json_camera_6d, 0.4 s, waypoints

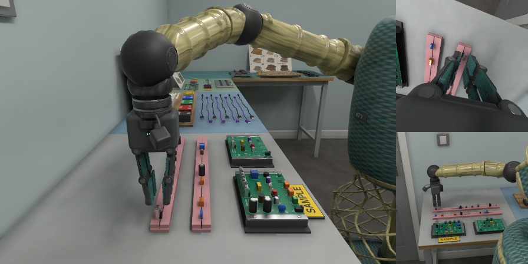R -71 105 502, 2 95 32, -100 2 2, 18. Camera 327, -1 -95 -32
{"arm": {"position": [-0.071, 0.105, 0.502], "rotation": [-0.013, 0.323, -0.946, -1.000, 0.017, 0.019], "gripper": 0.018}}

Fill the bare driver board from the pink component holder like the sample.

{"arm": {"position": [-0.072, 0.111, 0.503], "rotation": [-0.012, 0.321, -0.947, -1.000, 0.014, 0.017], "gripper": 0.018}}
